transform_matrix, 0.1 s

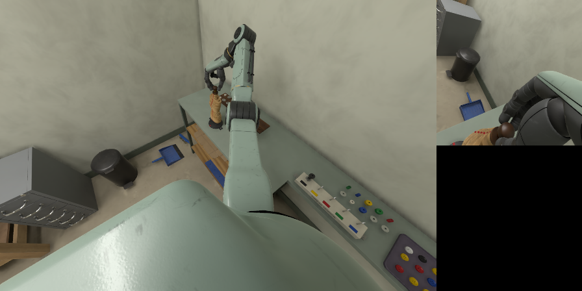R 459 645 280, 0 0 -100, -56 83 0, 20, tips 19 34 148, 31 73 150, 8 74 150, -13 48 80. Base. Head 55 55. Camera 71 60 738, 33 47 -82, 82 -57 0
matrix: -0.830 -0.557 0.000 0.459 -0.557 0.830 0.001 0.645 0.000 0.001 -1.000 0.280; gripper: 0.020; thumb: 0.019 0.034 0.148; index: 0.031 0.073 0.150; middle: 0.008 0.074 0.150; ring: -0.013 0.048 0.080
base: 0.000 0.000 0.000
head: 0.961 0.960

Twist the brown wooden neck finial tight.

matrix: -0.918 -0.397 0.000 0.459 -0.397 0.918 0.000 0.644 0.000 0.000 -1.000 0.280; gripper: 0.003; thumb: 0.020 0.049 0.145; index: 0.030 0.068 0.148; middle: 0.008 0.066 0.147; ring: -0.013 0.048 0.076
